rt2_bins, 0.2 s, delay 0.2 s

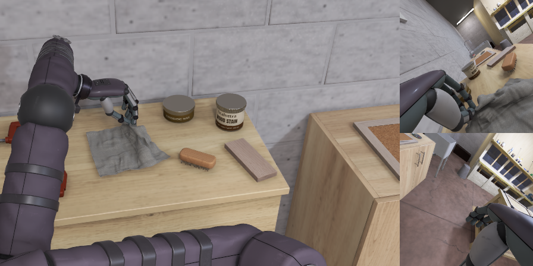R 556 95 1063, 0 0 -100, 100 0 0, 114, tips 15 -24 137, 21 109 141, 4 109 141, -13 110 136, -28 111 118. L 178 849 955, 39 16 -91, -84 -33 -42, 0, tips 15 -38 139, 22 -49 142, 2 -40 139, -13 -43 136, -28 -45 120. Camera 338 -277 1725, 2 81 -58, 100 0 4

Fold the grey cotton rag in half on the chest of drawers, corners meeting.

0 128 128 128 128 128 128 0 128 128 128 128 128 128 128 128 128 128 128 128 128 128 128 128 128 128 128 128 128 254 128 128 128 128 128 128 128 128 128 128 128 128 128 128 128
